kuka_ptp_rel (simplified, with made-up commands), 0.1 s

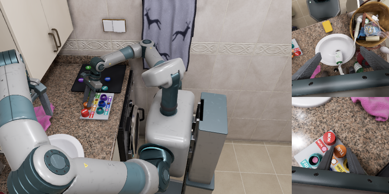R joints 85 66 -83 119 -91 66 1, 577 -276 933, 27 36 -89, 79 -61 0, 40. L joints 153 35 -118 95 -41 99 -128, 476 216 1300, 0 0 -100, 0 100 0, 128. Torso joints 645. Base. Camera -9 654 1918, 17 -72 -67, -98 -22 -1

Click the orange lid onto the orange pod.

R: PTP_REL {A1 0.40, A2 -1.13, A3 -0.47, A4 -0.61, A5 -0.19, A6 1.84, A7 0.49}
R: GRIP(27.7)
